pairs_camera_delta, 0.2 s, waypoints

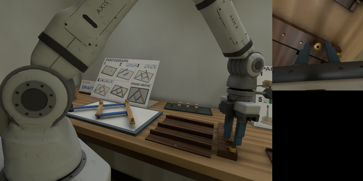R 297 146 499, -6 98 18, 10 19 -98, 36. Camera 1038, 5 -98 -18

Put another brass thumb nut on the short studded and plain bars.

position x=-1 y=+3 z=+1
